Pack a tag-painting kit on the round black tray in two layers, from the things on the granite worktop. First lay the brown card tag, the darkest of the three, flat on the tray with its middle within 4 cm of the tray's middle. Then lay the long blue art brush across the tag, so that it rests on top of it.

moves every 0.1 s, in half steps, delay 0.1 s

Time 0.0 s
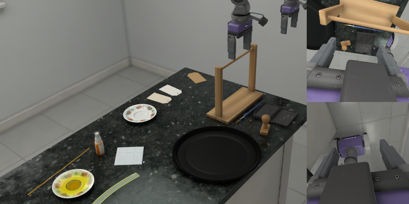C531 R655694732500600500568500573094e713596704 L571664609500600500568500573094e638586582

hold
L491496504
R500500500 L477490512
L459486523502502501500
L445482533503504504500
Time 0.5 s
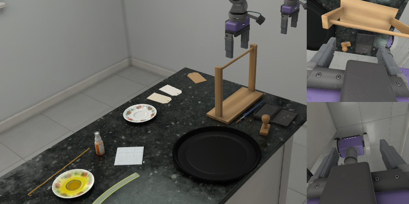C531 R655694732500600500568500573094e713596704 L568662611500600500568500573094e636587583

L432480544507508508500
L422482557510510510500
L417492566512512511500
L418504576514514512497
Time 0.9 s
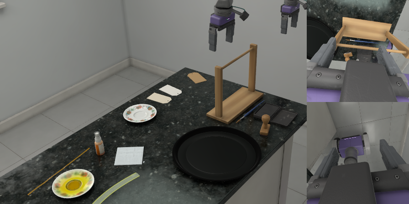C531 R656694732500600500568500573094e713596704 L552658622494600506572500569094e627594590

L426518582515514513500
L438534585515514513500
L452548585515514513500
L465560583515514513497
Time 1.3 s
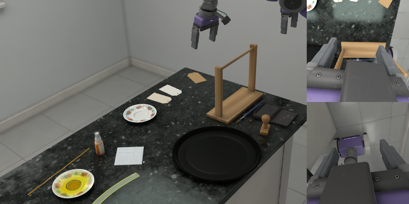C531 R655694732500600500568500573094e713596704 L537664639487598518580499561091e615606599

L478570580516514512500
L489578576515514511500
L499584571515514511500
L506586567517514510496
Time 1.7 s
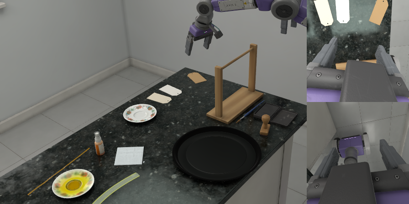C531 R655694732500600500568500573094e713596704 L533679656482594530586500552088e610615605

L510586563517514510500
L516588562517514510500
L520588557516512509500
L519584552517512507500
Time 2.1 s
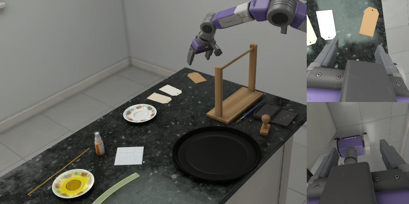C531 R655694732500600500568500573094e713596704 L536698670480588543591500542084e607621606

L517576547513510505500
L514568536507506504500
L513554530505504503500
L507540525
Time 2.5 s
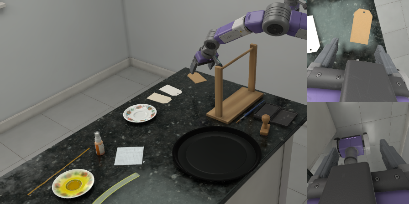C531 R655694732500600500568500573094e713596704 L539714679480583551593500537084e604631607

L501524514
L500510504
L500502500
hold
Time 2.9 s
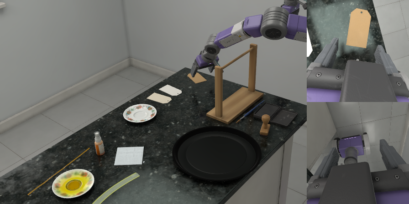C531 R655694732500600500568500573094e713596704 L540719682479583552593500536084e603635609

L500500500500500500494
L497506505
L494514515500500500490
L492524523
L489532528500500500492
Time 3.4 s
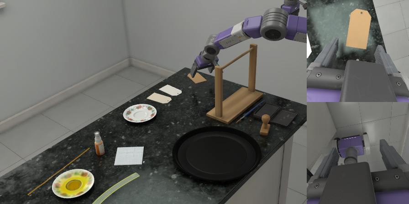C531 R655694732500600500568500573094e713596704 L539720684480583552593500536080e603637610

L488536525
L492534518
L496528511
L499520506
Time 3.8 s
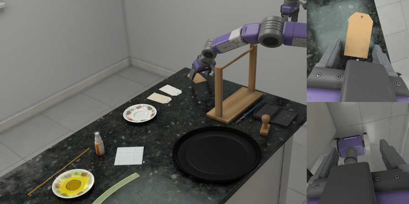C531 R655694732500600500568500573094e713596704 L537727689480583552593500536072e603647616

L499510502
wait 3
L498502499500500500483
hold
hold
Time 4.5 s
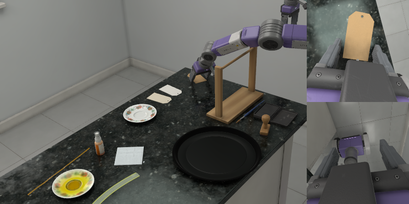C531 R656694732500600500568500573094e713596704 L537730689480583552593500536072e603650617

hold
hold
hold
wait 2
L500488500
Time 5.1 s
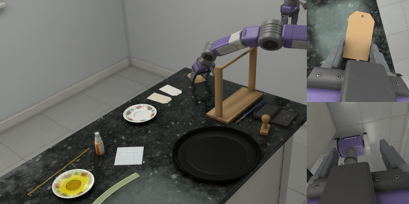C531 R656694732500600500568500573094e713596704 L537730689480583552593500536059e603650617

L499472497
L494450490
L491436479500498500500
L481422464500496500500
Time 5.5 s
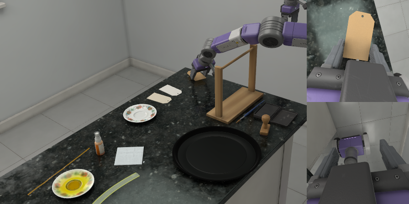C531 R655694732500600500568500573094e713596704 L536724688480583552593500536059e603646616

L475416451500494500500
L469414441501488498500
L467418436501484498500
L464422429498484499500
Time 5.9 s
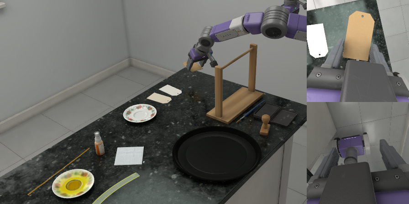C531 R655694732500600500568500573094e713596704 L531706678477583551591500542059e603633609

L463426427498484499500
L461428423500482500500
L461430423500480500500
L459430422500482500500
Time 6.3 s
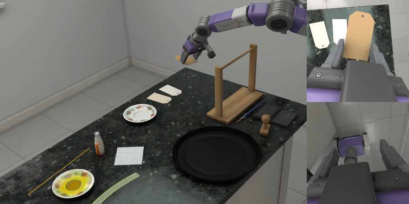C531 R655694732500600500568500573094e713596704 L523690662471583547585500553059e605624601

L460434420500482500500
L460438416500482500500
L465442411500482500500
L470448407500482500500
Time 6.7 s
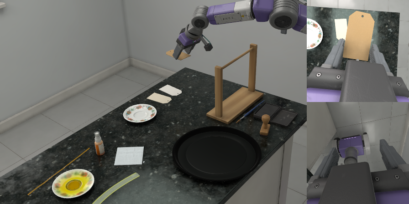C531 R655694732500600500568500573094e713596704 L514675645464583543577500564059e606621596

L474454403499482502500
L483466396499482502500
L490476391500482500500
L500490390500482500500
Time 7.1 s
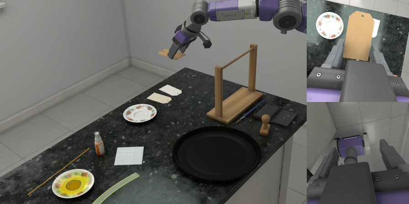C531 R655694732500600500568500573094e713596704 L509665623458583537567500574059e607618589

L509504390500482500500
L520518394500482500500
L529530399500482500500
L534542402498480499500
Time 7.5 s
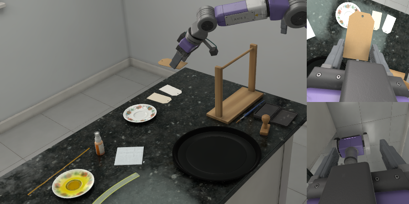C531 R655694732500600500568500573094e713596704 L511666600454583532556500583059e613612577

L540550408498482499500
L544556414500482500500
L547560421500482500500
L549564425500486500500
